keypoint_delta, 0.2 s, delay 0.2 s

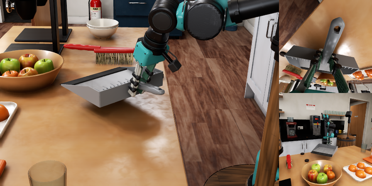R 3 475 1064, -26 92 29, -75 0 -66, 20. Camera 572, 1 42 91, 100 -2 0

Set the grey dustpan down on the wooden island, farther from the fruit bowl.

R476500464515500498537499536
